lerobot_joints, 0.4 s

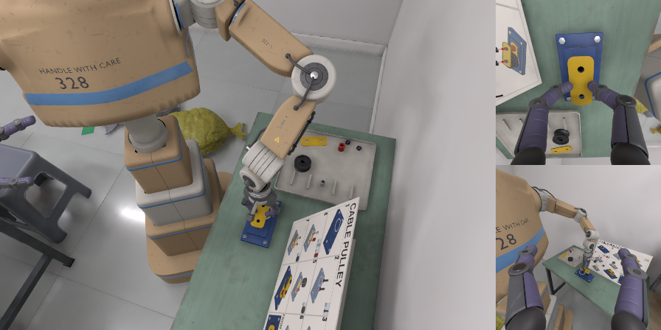R joints 37 47 -12 122 -60 39 159, 301 -116 522, -13 99 -7, 99 13 0, 126, tips 0 -74 146, 0 74 147. L joints 69 42 -106 96 -61 -18 -159, 328 306 81, -1 0 -100, -50 -87 0, 22, tips 0 22 146, 0 -16 147. Torso joints 623. Base. Camera 735 254 993, -54 4 -84, 20 98 -8
{"right_j1.pos": 36.8, "right_j2.pos": 47.3, "right_j3.pos": -11.7, "right_j4.pos": 121.5, "right_j5.pos": -60.5, "right_j6.pos": 39.5, "right_j7.pos": 159.5, "right_grip.pos": 100, "right_thumb_x.pos": 0.0, "right_thumb_y.pos": -74.4, "right_thumb_z.pos": 146.1, "right_index_x.pos": 0.0, "right_index_y.pos": 73.6, "right_index_z.pos": 146.7, "left_j1.pos": 69.1, "left_j2.pos": 42.3, "left_j3.pos": -105.9, "left_j4.pos": 95.6, "left_j5.pos": -61.2, "left_j6.pos": -18.1, "left_j7.pos": -158.9, "left_grip.pos": 17, "left_thumb_x.pos": 0.0, "left_thumb_y.pos": 22.5, "left_thumb_z.pos": 146.4, "left_index_x.pos": 0.0, "left_index_y.pos": -16.1, "left_index_z.pos": 147.2, "t1.pos": 623.0, "forward.pos": 0.0, "left.pos": 0.0, "turn_left.pos": 0.0}

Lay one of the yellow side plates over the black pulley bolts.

{"right_j1.pos": 36.8, "right_j2.pos": 47.3, "right_j3.pos": -11.7, "right_j4.pos": 121.5, "right_j5.pos": -60.5, "right_j6.pos": 39.5, "right_j7.pos": 159.4, "right_grip.pos": 100, "right_thumb_x.pos": 0.0, "right_thumb_y.pos": -74.4, "right_thumb_z.pos": 146.1, "right_index_x.pos": 0.0, "right_index_y.pos": 73.6, "right_index_z.pos": 146.8, "left_j1.pos": 68.4, "left_j2.pos": 42.0, "left_j3.pos": -106.1, "left_j4.pos": 94.7, "left_j5.pos": -60.3, "left_j6.pos": -18.3, "left_j7.pos": -159.5, "left_grip.pos": 6, "left_thumb_x.pos": 0.0, "left_thumb_y.pos": 12.8, "left_thumb_z.pos": 143.5, "left_index_x.pos": 0.0, "left_index_y.pos": -2.0, "left_index_z.pos": 141.4, "t1.pos": 623.0, "forward.pos": 0.3, "left.pos": 0.1, "turn_left.pos": 0.0}
